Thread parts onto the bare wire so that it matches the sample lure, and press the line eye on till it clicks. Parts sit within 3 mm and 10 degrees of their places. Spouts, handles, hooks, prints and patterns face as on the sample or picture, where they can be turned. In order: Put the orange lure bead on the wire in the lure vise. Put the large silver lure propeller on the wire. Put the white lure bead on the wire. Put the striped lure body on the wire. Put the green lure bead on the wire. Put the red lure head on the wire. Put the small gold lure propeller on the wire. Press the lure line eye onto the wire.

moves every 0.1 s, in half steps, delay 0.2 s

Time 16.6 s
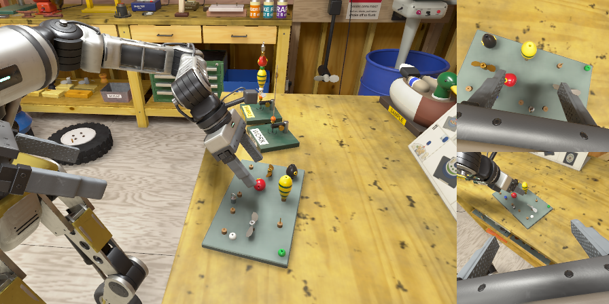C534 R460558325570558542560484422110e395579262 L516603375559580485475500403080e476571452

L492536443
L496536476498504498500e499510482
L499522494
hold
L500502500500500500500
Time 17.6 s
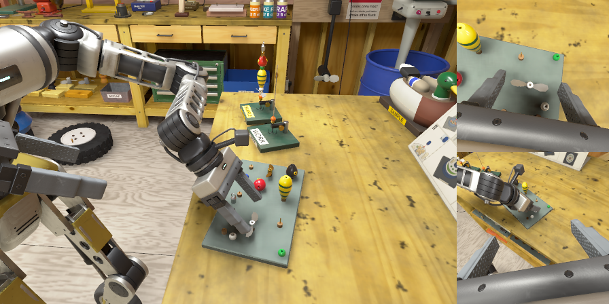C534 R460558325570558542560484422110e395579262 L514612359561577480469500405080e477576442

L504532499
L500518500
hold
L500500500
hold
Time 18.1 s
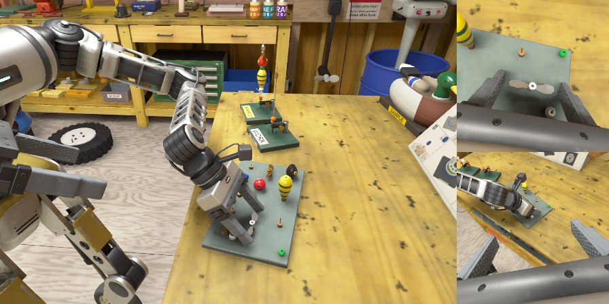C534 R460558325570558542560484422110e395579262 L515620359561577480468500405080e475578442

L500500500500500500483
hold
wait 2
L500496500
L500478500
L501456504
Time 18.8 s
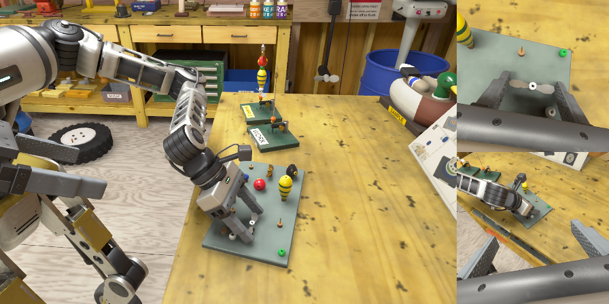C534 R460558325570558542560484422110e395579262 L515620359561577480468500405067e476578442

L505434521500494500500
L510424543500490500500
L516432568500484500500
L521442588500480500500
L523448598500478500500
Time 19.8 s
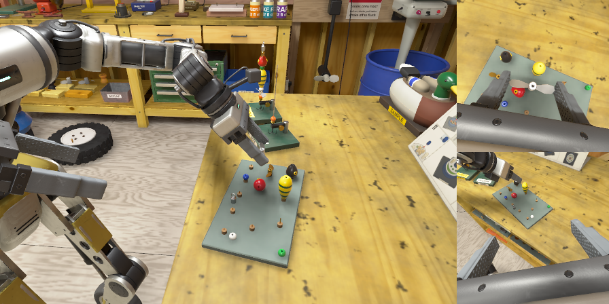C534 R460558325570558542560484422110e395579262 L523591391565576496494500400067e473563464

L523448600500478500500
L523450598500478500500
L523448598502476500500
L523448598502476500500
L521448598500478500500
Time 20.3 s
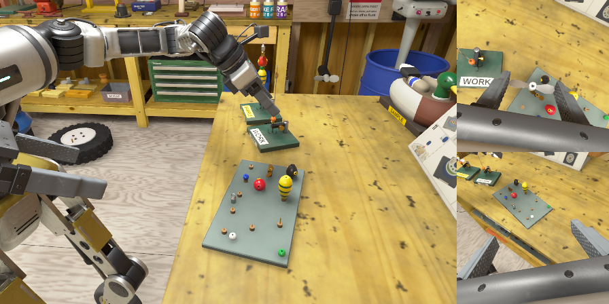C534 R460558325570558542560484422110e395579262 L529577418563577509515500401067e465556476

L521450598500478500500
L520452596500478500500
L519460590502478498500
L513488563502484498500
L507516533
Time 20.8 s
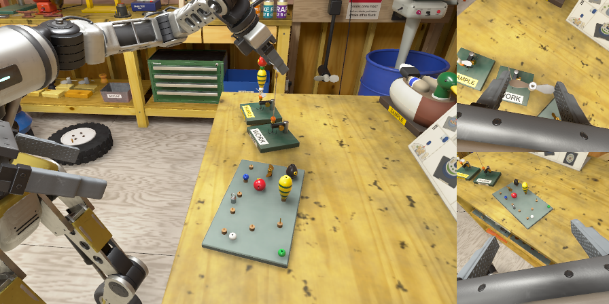C534 R460558325570558542560484422110e395579262 L535563444560577522535500406067e459551483

L504520514500498500500
hold
hold
hold
L500508500
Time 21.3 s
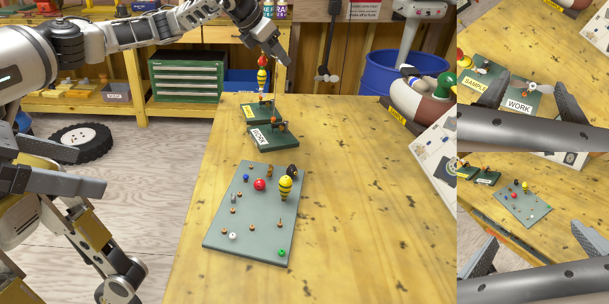C534 R460558325570558542560484422110e395579262 L536565451559577526540500408067e457551485

L500514500
L500518500
L500522500
L500538500
L500556500
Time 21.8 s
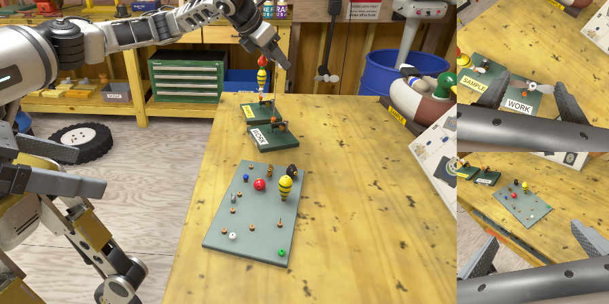C534 R460558325570558542560484422110e395579262 L536568451559577526540500408067e457552486

L500570500
L500578500
L500584500
L500584500
L500580500
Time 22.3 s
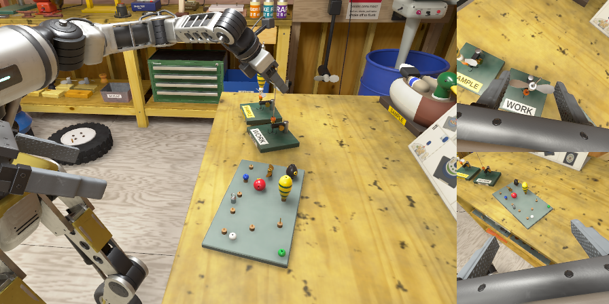C534 R460558325570558542560484422110e395579262 L536587451559577526540500408067e453555488

L500574500e498508500
L500558498
L500536500
L498518500
hold
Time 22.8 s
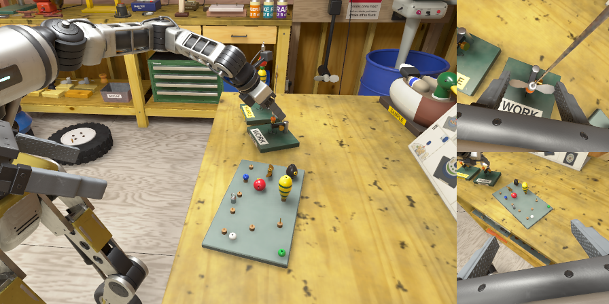C534 R460558325570558542560484422110e395579262 L536605451559577526540500408067e453557488

hold
L500500500500500500512
hold
hold
hold
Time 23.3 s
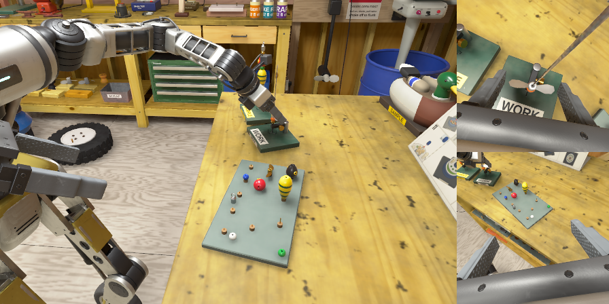C534 R460558325570558542560484422110e395579262 L536605451559576526540500408079e453558488

L498496498
L489484496
L476470487
L457464468500504502500
L446466447500510502500
L452482422501520504500
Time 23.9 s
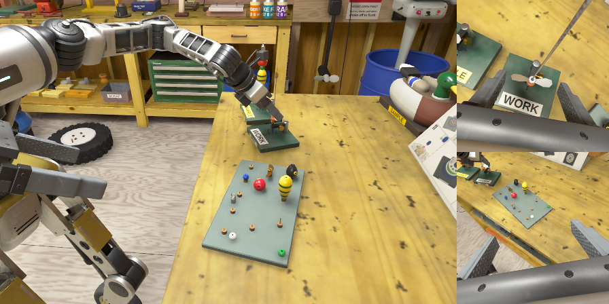C534 R460558325570558542560484422110e395579262 L531600448559577525539500408079e451556489

L468502404501528506500
L476512394501532506500
L476512394501534506500
L474510395501534506500e540518458
L476512394499534506500e540514456
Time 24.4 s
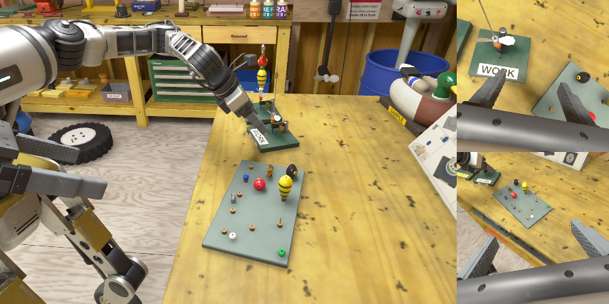C534 R460558325570558542560484422110e395579262 L521599423560579511515502401079e458560483

L477512396499534506500
L475512397501532506500
L474512395501532506500
L476510394501534506500
L475510397499534506500
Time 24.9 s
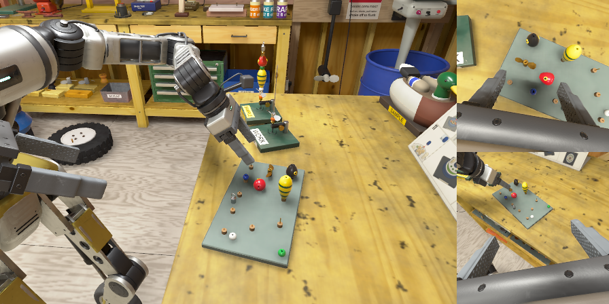C534 R460558325570558542560484422110e395579262 L514603394556583493483503401079e469566468

L473512397499534506500
L473512397501534506500
L475512397501534506500
L475518403499532504500e518506433
L477526414499528504500
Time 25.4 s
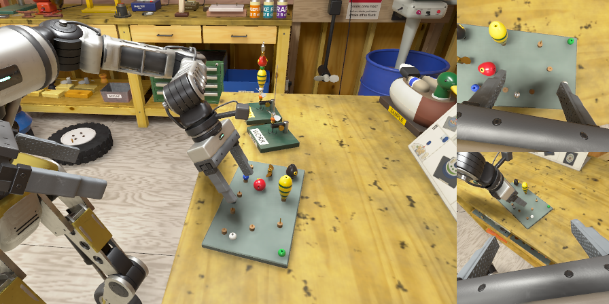C534 R460558325570558542560484422110e395579262 L507606366546586477453502412079e477570450

L484532446501518504500
L492534475500508502500
L499522494
L500508500
hold
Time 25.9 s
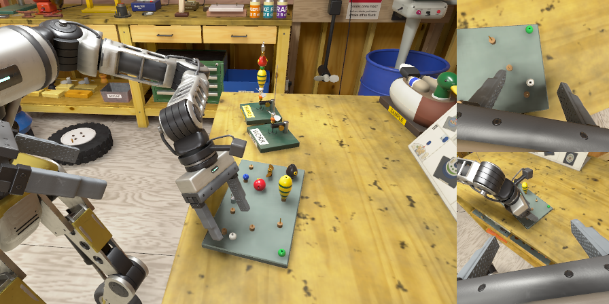C534 R460558325570558542560484422110e395579262 L504613353540587471441500419079e478573441

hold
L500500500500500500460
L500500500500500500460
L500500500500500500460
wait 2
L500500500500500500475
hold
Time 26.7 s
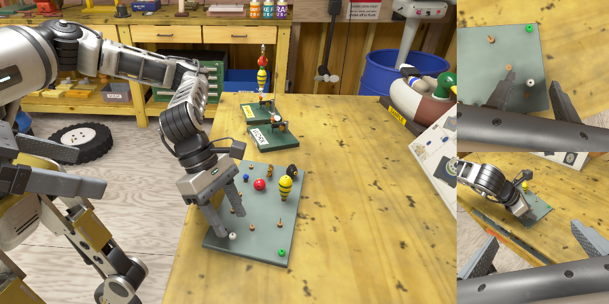C534 R460558325570558542560484422110e395579262 L504613353540587471441500419039e478573441

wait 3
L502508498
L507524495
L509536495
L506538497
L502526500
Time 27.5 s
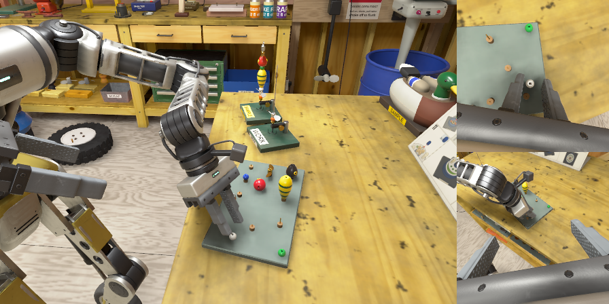C534 R460558325570558542560484422110e395579262 L505617352540587471441500419027e477575440

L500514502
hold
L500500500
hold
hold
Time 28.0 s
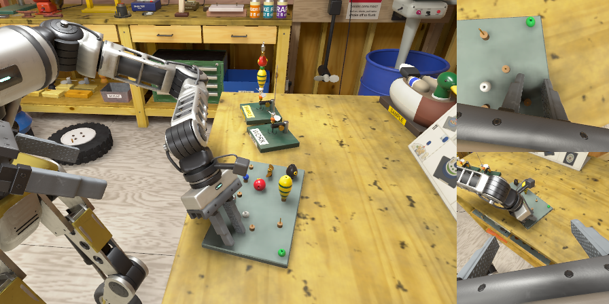C534 R460558325570558542560484422110e395579262 L505621352540587471441500419027e477577440

hold
L500482500
L501464504
L511458523500494500500
L523466545500488500500
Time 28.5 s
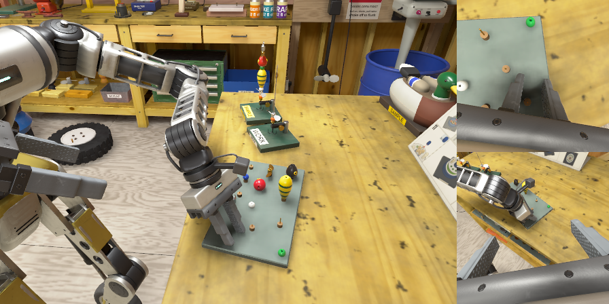C534 R460558325570558542560484422110e395579262 L505619352540587471441500419027e477575440

L532480564498486500500
L537494573500484500500
L537504573500484500500
L532512564500486500500
L520524541500490500500
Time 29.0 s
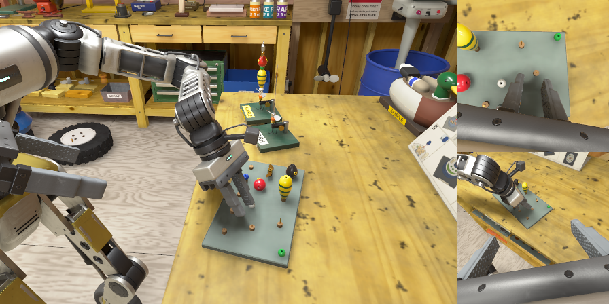C534 R460558325570558542560484422110e395579262 L513613367543587475451500413027e475572453

L509532517
L503534504
L500528500
L498516500
L500506500
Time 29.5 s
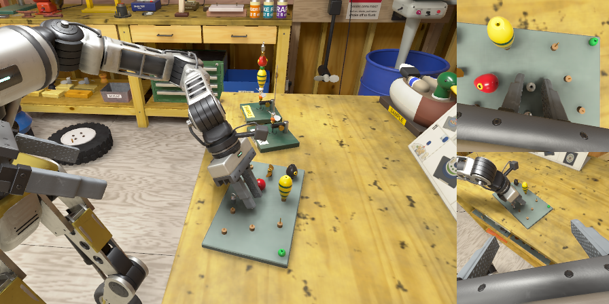C534 R460558325570558542560484422110e395579262 L516620375545587478456500410027e473574456

L500502500
hold
L500500500500500500481
hold
hold
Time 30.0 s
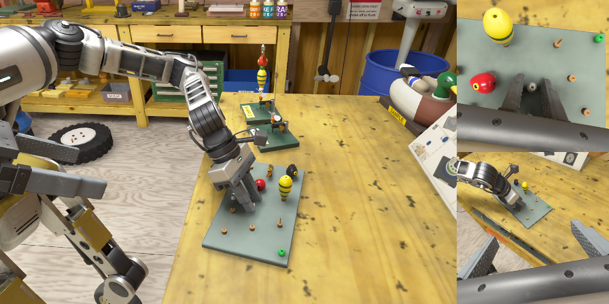C534 R460558325570558542560484422110e395579262 L516621374545587478456500410027e473575456

hold
L500496500
L500478500
L500454502e508476503
L505432518500496500500e508464513
L510422539500490500500
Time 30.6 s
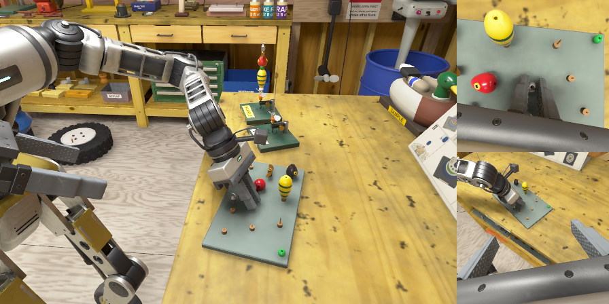C534 R460558325570558542560484422110e395579262 L516618375545587478456500410013e473572457

L518426564500482500500
L522434582500478502500
L525438589500476502500
L526440591502476500500
L524440592502476500500
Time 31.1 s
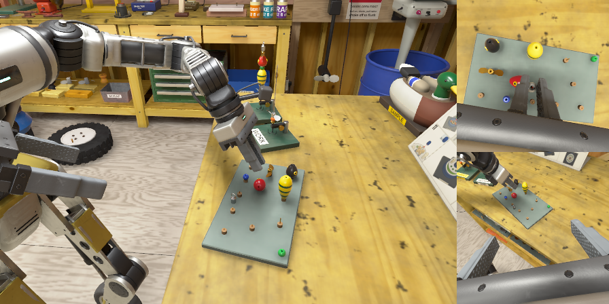C534 R460558325570558542560484422110e395579262 L520599390547587484469499405013e471563467

L524440592500476500500
L526440591500476500500
L526440591500476500500
L524440592500476500500
L524440594500476500500
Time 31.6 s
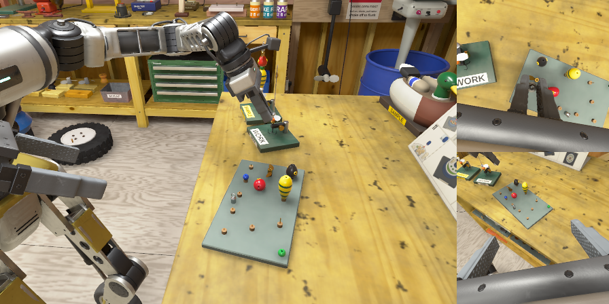C534 R460558325570558542560484422110e395579262 L527582415550587495491500400013e464555478

L524440592502476500500
L524440592502476500500
L523442590500476500500
L522450584500476500500e495478509
L515484560502484500500
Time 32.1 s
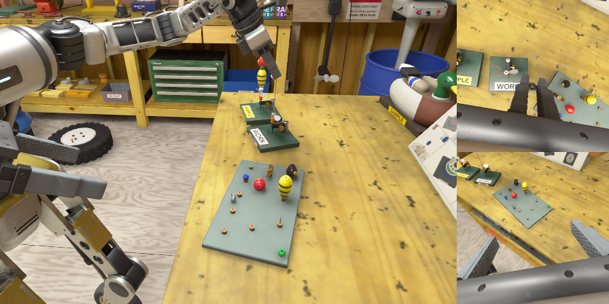C534 R460558325570558542560484422110e395579262 L533566440549587506513500401013e460550482

L509514533502492500500
L504518514502496500500
L501508504
hold
hold
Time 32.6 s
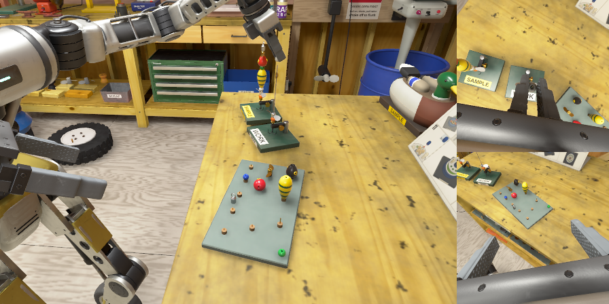C534 R460558325570558542560484422110e395579262 L536564451548587512524501403013e459548484

L502506500
L500514500
L500516500
L500518500
L500532500
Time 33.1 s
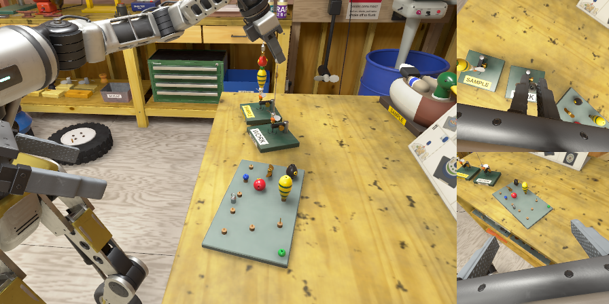C534 R460558325570558542560484422110e395579262 L536566451548587512524501403013e458549484

L500548500
L500564500
L500574500
L500580500
L500578500
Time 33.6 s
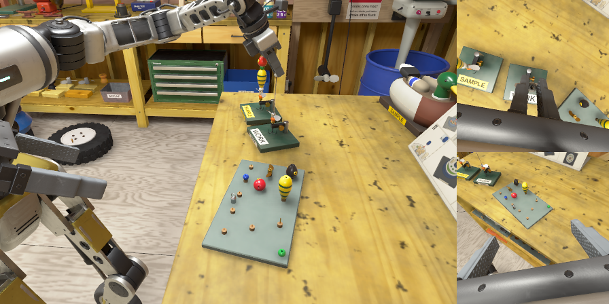C534 R460558325570558542560484422110e395579262 L536578451548587512524501403013e455552487

L500576500
L500570500
L498552500
L500532500
L500514500
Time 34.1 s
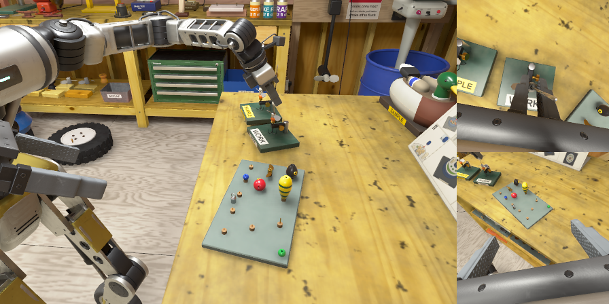C534 R460558325570558542560484422110e395579262 L536598451548587512524501403013e453555488

L500506500
hold
hold
L500500500498500500529
hold
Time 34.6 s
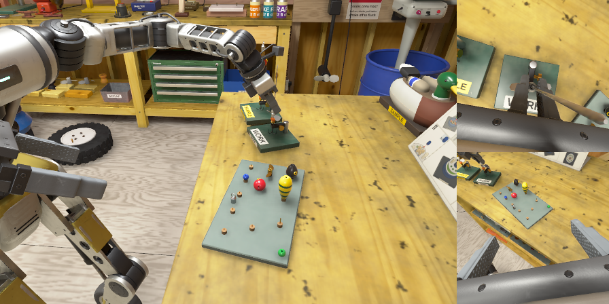C534 R460558325570558542560484422110e395579262 L536601451548587512524501403013e453555488

hold
hold
L496498499
L481490495
L466480487500502500500
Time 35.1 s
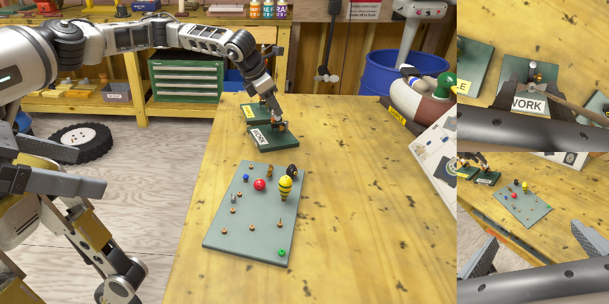C534 R460558325570558542560484422110e395579262 L536601451548587511524500403042e452555489

L458476460500508500500
L460476433500516500500
L480488408500524500500
L501500395500530500500
L512506387500534500500e552522454
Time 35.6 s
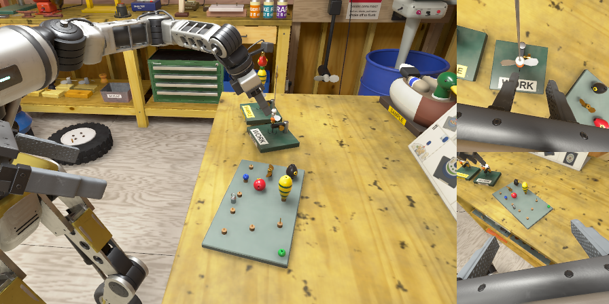C534 R460558325570558542560484422110e395579262 L527596438550587506513500401042e453555488

L512504389500534500500e553516448
L510504389500532500500
L510506389500532500500
L510504389500534500500
L510506389500534500500
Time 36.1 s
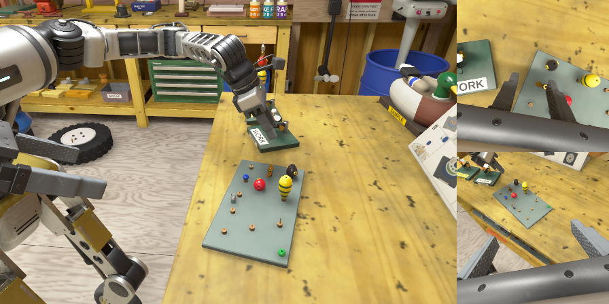C534 R460558325570558542560484422110e395579262 L530598407549587491482500402042e467560473

L509512394500532500500
L506518406498528498500
L505528439498518498500
L502534471500508500500
L501524492
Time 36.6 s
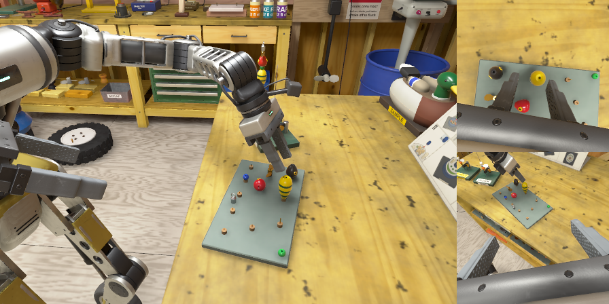C534 R460558325570558542560484422110e395579262 L532602382545587478457500410042e475565458

hold
hold
hold
hold
L506516497
L510534497
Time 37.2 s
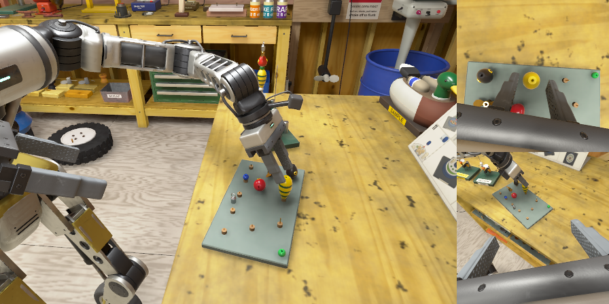C534 R460558325570558542560484422110e395579262 L532605381545587478456500410042e475566457

L508540497
L504532499
L502520500
hold
hold
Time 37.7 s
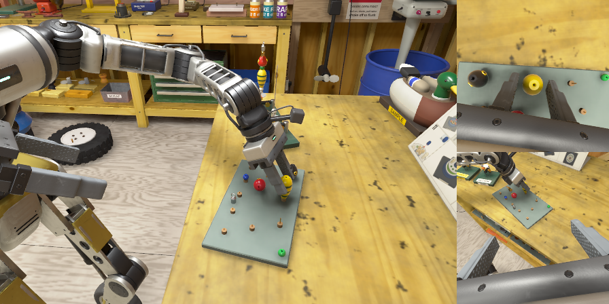C534 R460558325570558542560484422110e395579262 L534613380545587478456500410042e475569455

hold
L500500500500500500480
hold
hold
hold
L500488500
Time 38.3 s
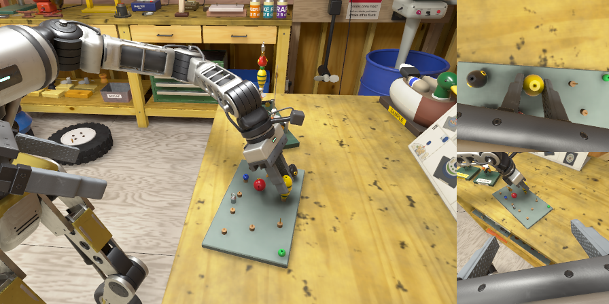C534 R460558325570558542560484422110e395579262 L534613380545587478456500410028e475569455

L500468500
L499446504
L499428510500498500500e506462511
L502422530500492500500e503460518
L502426556500484500500
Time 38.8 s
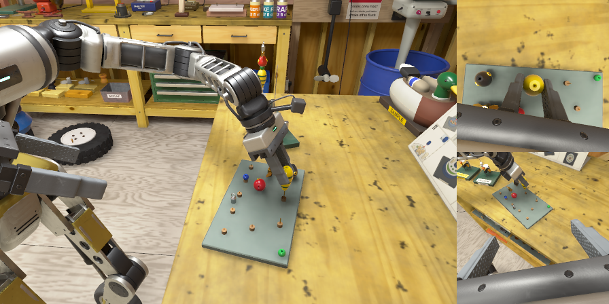C534 R460558325570558542560484422110e395579262 L534602381545587478456500410028e476564456

L503434576500478500500
L503440587500476500500
L503442589500474500500
L503442590500474500500
L503442590500474500500
